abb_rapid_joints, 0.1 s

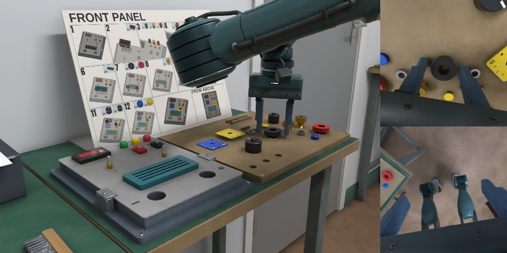R joints 113 26 -91 99 -68 95 -105, 412 -63 270, 0 0 -100, 0 -100 0, 110. L joints 44 59 -53 114 68 -94 20, 399 286 20, 0 0 -100, 44 90 0, 50. Torso joints 366. Base. Camera -338 581 269, 94 -14 -30, -15 -99 -1
T_ROB_R: MoveAbsJ [113.2,25.6,-91.1,99.4,-67.8,95.3,-105.4], vmax, fine, tool0;
T_ROB_R: g_MoveTo 110.0;
T_ROB_L: MoveAbsJ [43.9,59.5,-53.2,113.6,68.2,-94.2,19.8], vmax, fine, tool0;
T_ROB_L: g_MoveTo 49.8;
Set_torso [366.2];
Set_base [0.0,0.0,0.0];

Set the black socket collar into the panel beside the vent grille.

T_ROB_L: g_MoveTo 9.8;
Set_base [-0.1,-0.1,0.0];
